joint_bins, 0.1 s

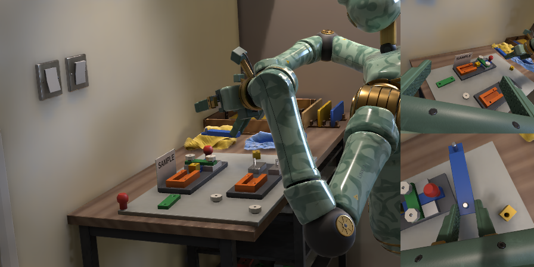R joints 121 37 -106 115 -141 94 63, 570 -162 963, 54 -10 -84, -18 -98 0, 24. L joints 21 53 41 141 -112 89 -22, 423 294 1134, 76 -60 -27, -62 -78 0, 110. Torso joints 230. Base. Camera -116 1630 1394, 40 -89 -22, -92 -40 -7

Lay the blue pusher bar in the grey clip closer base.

127 136 130 136 131 116 114 33 128 128 128 128 128 128 128 255 128 128 128 128
